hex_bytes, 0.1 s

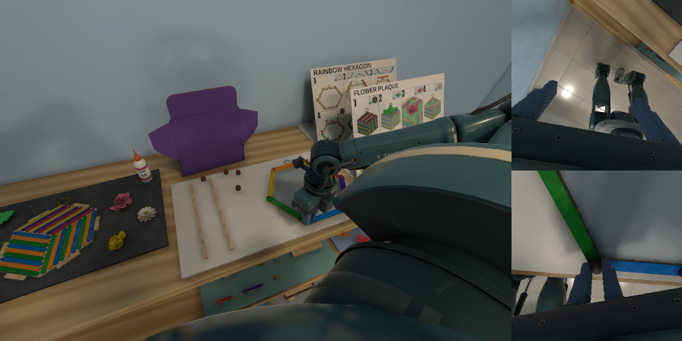R 144 488 348, -1 100 0, 78 0 63, 16. L -327 193 -43, 0 100 0, 75 0 66, 110. Base. Head -41 42. Camera 524, 0 67 74, 100 0 0

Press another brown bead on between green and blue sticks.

8008007E780B7FB7F8C41800800800800800800000800800800800800
